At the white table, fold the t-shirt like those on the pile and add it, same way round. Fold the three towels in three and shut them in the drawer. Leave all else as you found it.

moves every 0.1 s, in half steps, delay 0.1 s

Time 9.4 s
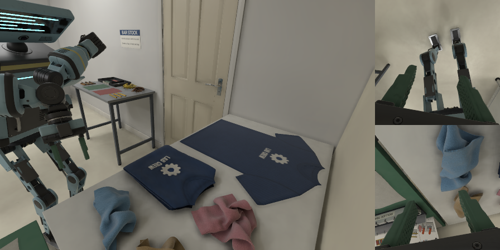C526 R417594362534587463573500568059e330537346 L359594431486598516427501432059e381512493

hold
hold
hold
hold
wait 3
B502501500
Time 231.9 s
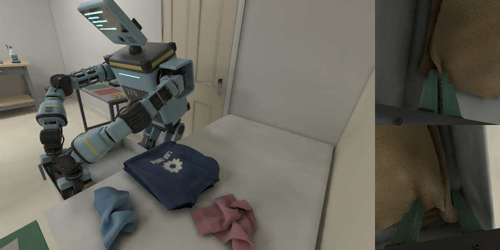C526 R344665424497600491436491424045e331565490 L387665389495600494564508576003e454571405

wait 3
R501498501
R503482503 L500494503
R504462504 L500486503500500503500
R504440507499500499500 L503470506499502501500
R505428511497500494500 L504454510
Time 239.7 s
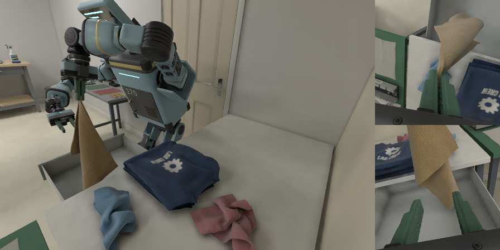C526 R361609445573533440436500423042e305572551 L400557412496595469567525570003e476505408

R503498500499494499500 L495496513499528493500e498494504
R503498503499494499500 L497498514499530493500
R503498503499494499500 L495496515500530492500
R506500503499494499500 L497496514500530492500
R507500502497494497500 L495498513499530490500
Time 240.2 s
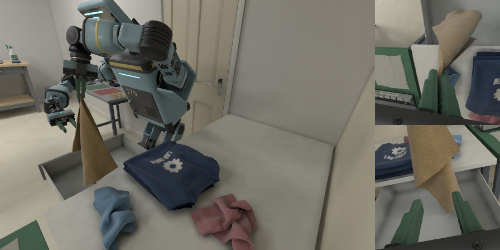C526 R362608445576532444441500419042e306573550 L399556416495595470585520549003e475504408

R507500502499494496500 L497498514497530491500
R506500503500494497500 L497498514499530493500
R504498502499492499500 L498500513500530492500
R507498502499492499500 L497500511500528492500
R507500502499494499500 L497500511497528491500
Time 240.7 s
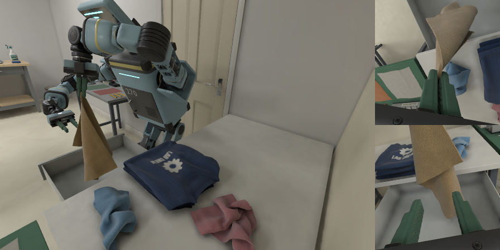C526 R363608446581529448446500416042e306575549 L398556419494595470596513523003e474505408

R506500503499494499500 L497500511497530491500
R506498503499494499500 L497500511500530492500e497496503
R507498502499492499500 L497500511500530492500
R508498500499492499500 L497500511497530491500
R507500502501494499500 L498502510497530491500
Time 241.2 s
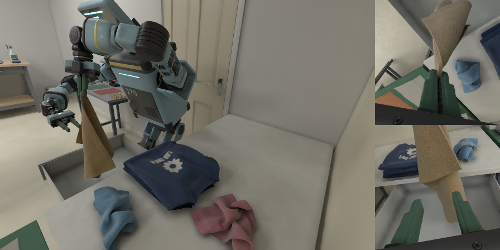C526 R365608446584527453452500413042e307576547 L397556422493595471600506496003e472505408

R506498500501494499500 L498500510497530491500
R507498502499494499500 L498500510499528493500
R507498502499494499500 L498502507499526493500
R506500500500494500500 L498502504497520494500
R504500499500496500500 L498500504499514496500
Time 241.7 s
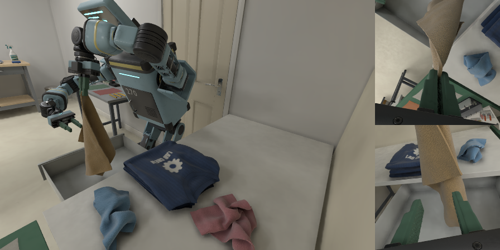C526 R367607447587526458456500410042e307577544 L397556424492595470596498470003e471506408

L500500503500508497500
hold
hold
hold
hold
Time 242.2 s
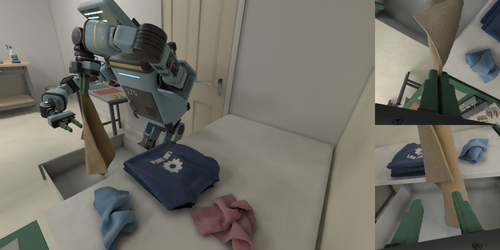C526 R367607446587526459457500409042e307577544 L396557425493595470594497466003e470506408

hold
hold
hold
hold
hold
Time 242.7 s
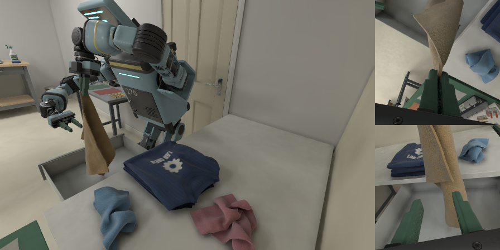C526 R367607446587526459457500409042e307577544 L396557425493595470594497466003e470506408

hold
hold
hold
hold
hold
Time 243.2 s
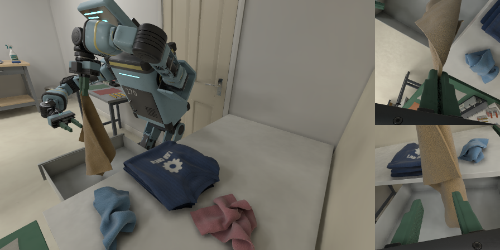C526 R367607446587526459457500410042e307577544 L396557425493595470594497466003e470506408

hold
R497498491500494500500
R496498484500488500500e502494465
R496498473500482503500
R497500467500476503500
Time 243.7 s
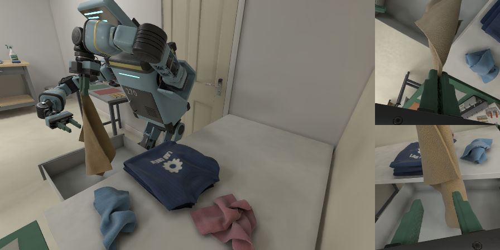C526 R366607444590526464463500407042e307576540 L396556425493595470594497466003e470506408

R500500462500472503500
R502498459501470504500
R507500461501470504500 L500498500
R511502462501468504500
R516502465500468506500
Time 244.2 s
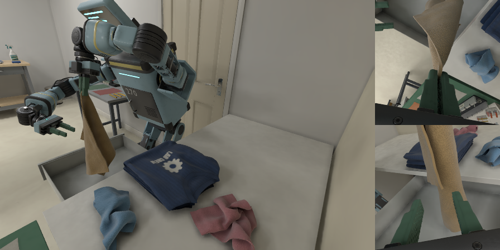C526 R367607434595530490489500401042e314576518 L396556425493595470594497466003e470506408

R522504465500468506500 L500500500
R528506468500472506500
R535508473500476506500
R539510483500484503500
R541514491
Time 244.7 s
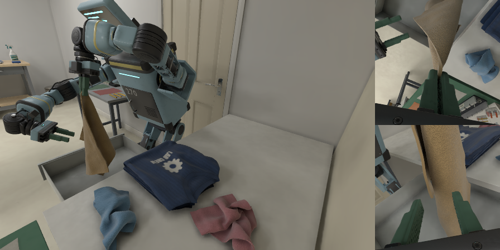C526 R374609425593534515515500401042e330573494 L396556425493595470594497466003e470506408

R538514505500498500500
R534512515
R525510518
R518508513
R510504507
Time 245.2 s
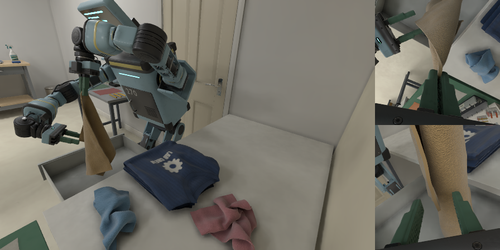C526 R383612428593534516517500402042e331576494 L396556425493595470594497466003e470506408

hold
hold
hold
hold
hold
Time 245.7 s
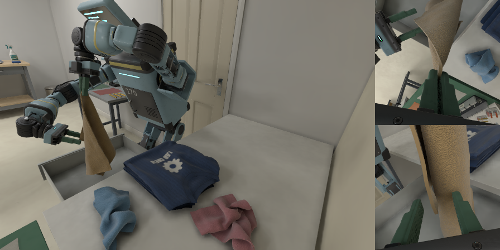C526 R383612428593534516517500401042e330577495 L396556425493595470594497466003e470506408

hold
hold
hold
hold
hold
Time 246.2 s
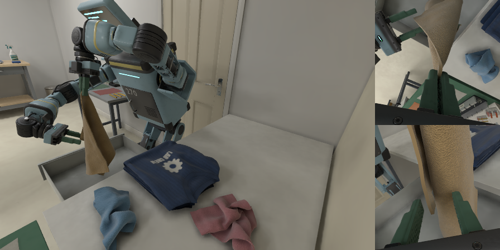C526 R383612428593534516517500401042e330577495 L396556425493595470594497466003e470506408

hold
hold
R498500504500500500486
R497500508500500500470
R496500510
R498500510
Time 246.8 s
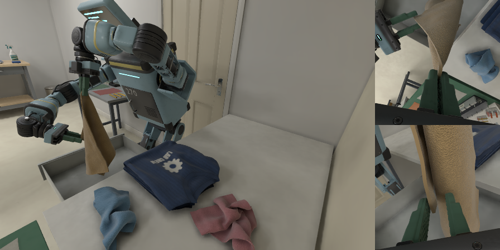C526 R383612429593534516517500401017e329577496 L396556425493595470594497466003e470506408

R498500507
hold
hold
R500500500500500500488
hold
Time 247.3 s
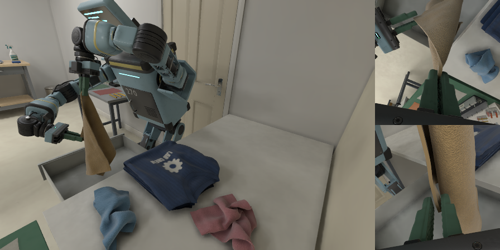C526 R383612431593534516517500401012e328577497 L396556425493595470594497466003e470506408

hold
hold
hold
hold
hold
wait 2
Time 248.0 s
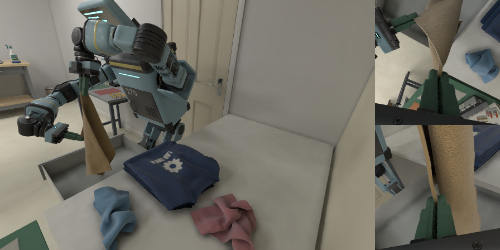C526 R383612431593534516517500401003e328577497 L396556425493595470594497466003e470506408

hold
hold
hold
hold
hold
